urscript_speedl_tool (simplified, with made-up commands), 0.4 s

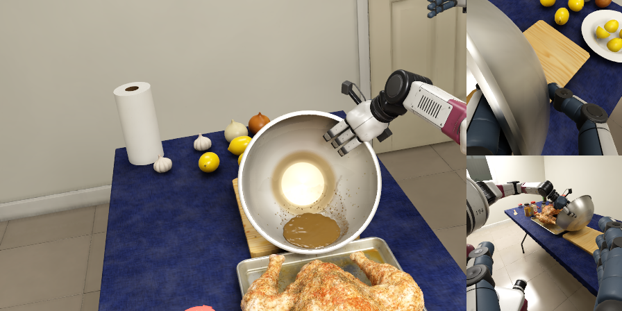R 545 478 1662, -44 7 -89, -90 0 44, 126, tips 0 -75 145, 23 74 147, 0 74 147, -23 74 147. L 161 646 1282, -54 67 51, 69 1 72, 0, tips 0 10 144, 23 -14 147, 0 -5 147, -23 -2 143. Camera 858, -6 45 89, 99 13 0

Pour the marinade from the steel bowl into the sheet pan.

right: speedl(in_tool([0.000, 0.000, 0.000, 0.00, 0.00, 0.00]), a=5)
right: rq_move(0)
right: set_thumb([0.000, 0.000, 0.000])
right: set_index([0.000, 0.000, 0.000])
right: set_middle([0.000, 0.000, 0.000])
right: set_ring([0.000, 0.000, 0.000])
left: speedl(in_tool([0.011, -0.042, -0.051, -0.18, 0.25, -0.20]), a=5)
left: rq_move(255)
left: set_thumb([0.000, 0.000, 0.000])
left: set_index([0.000, 0.000, 0.000])
left: set_middle([0.000, 0.000, 0.000])
left: set_ring([0.000, 0.000, 0.000])
